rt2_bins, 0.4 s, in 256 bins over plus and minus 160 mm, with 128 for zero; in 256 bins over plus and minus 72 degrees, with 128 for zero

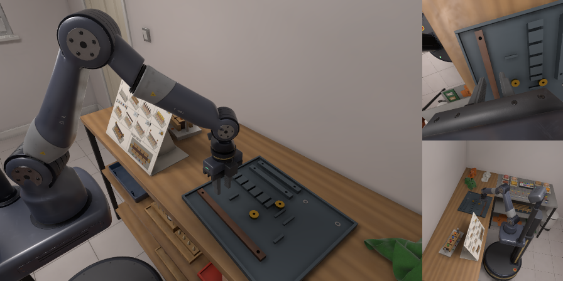R 445 -291 114, 0 0 -100, 100 -5 1, 31. Base. Camera 70 -660 649, 55 61 -57, 74 -67 0

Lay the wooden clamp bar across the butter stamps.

0 115 97 82 129 128 123 182 128 128 128
